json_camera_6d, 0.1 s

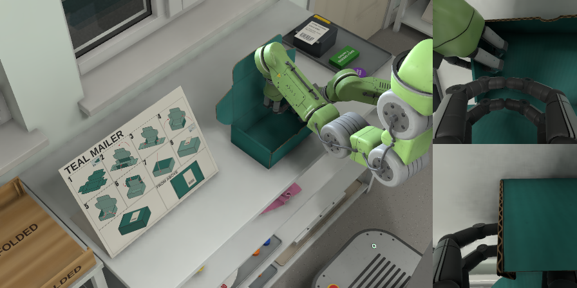R 279 -112 1857, -41 24 88, -69 55 -47, 6, tips 18 -10 126, 18 11 127, -18 11 126, -18 -11 126. L 211 -128 1781, 23 44 87, -65 73 -19, 0, tips 18 8 131, 18 -6 131, -18 -6 131, -18 7 131. Base. Camera 1370, 0 -65 -76
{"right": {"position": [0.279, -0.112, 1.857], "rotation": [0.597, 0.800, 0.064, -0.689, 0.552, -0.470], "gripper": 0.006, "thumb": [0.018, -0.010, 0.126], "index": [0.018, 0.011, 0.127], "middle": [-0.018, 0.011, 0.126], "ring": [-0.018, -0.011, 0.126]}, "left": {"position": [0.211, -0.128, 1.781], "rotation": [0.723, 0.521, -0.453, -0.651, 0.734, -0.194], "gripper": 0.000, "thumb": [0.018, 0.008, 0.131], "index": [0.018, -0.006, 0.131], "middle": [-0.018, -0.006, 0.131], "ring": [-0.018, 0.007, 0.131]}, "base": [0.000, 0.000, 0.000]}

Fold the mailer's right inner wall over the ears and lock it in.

{"right": {"position": [0.279, -0.109, 1.860], "rotation": [0.599, 0.798, 0.063, -0.689, 0.554, -0.468], "gripper": 0.000, "thumb": [0.019, -0.004, 0.122], "index": [0.018, 0.006, 0.125], "middle": [-0.018, -0.002, 0.118], "ring": [-0.018, 0.003, 0.117]}, "left": {"position": [0.237, -0.155, 1.801], "rotation": [0.723, 0.524, -0.451, -0.628, 0.770, -0.112], "gripper": 0.000, "thumb": [0.018, 0.003, 0.128], "index": [0.018, 0.003, 0.126], "middle": [-0.018, 0.002, 0.126], "ring": [-0.018, -0.002, 0.126]}, "base": [0.000, 0.000, 0.000]}
